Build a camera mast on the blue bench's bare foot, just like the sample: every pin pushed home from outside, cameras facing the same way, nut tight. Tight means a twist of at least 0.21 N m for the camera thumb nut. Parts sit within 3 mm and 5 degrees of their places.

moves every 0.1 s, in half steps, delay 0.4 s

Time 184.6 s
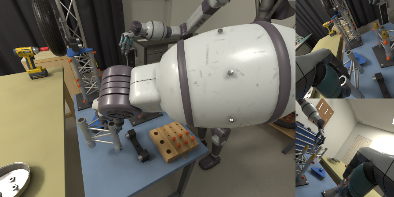C537 R460577494476581447466442426011t521536654i523581655m509555593e585563575 L466587336496599510567510427018t522461652i534423655m508423655e590506291

L511442560512522502500e489498506
L513440561512522504500e489494508
L516444561512524502500e487496508
L519446560510524502500e484496510
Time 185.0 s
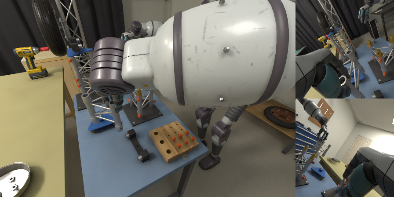C537 R460577494476581447465442426011t521536654i523581655m509555593e585563575 L467575347496598518556517419018t522461652i533423655m508423655e589505291

L521448560508524501500e482496509
L522442562508526501500e480490511
L526450565506526499500e478490513
L528452565502526500500e477486515
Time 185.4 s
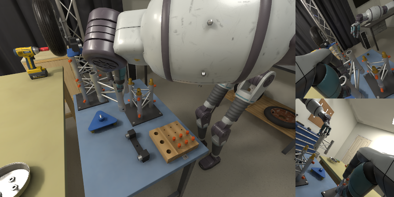C537 R460577494477582447465442426011t521536654i523581655m509555593e585563575 L471562362499597526539524411018t522461652i533423655m508423655e585504293

L530452566500526502500e477482517
L532460568495526503500e475478516
L534468568491526505500e473478516
L532484566487524506500t501476492e473480518
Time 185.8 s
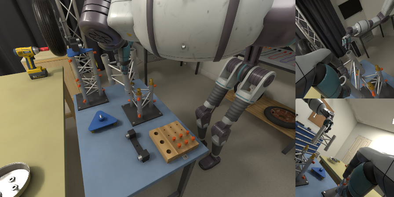C537 R460577494476581447465442426011t521536654i523581655m509555593e585563575 L476552374502596528523527406018t522461652i533423655m508423655e582502295

L527498559487520508500e475480518
L520522542489516506500e481492515
L510538524491510505500e488508510
L505540509495504503500e495516505
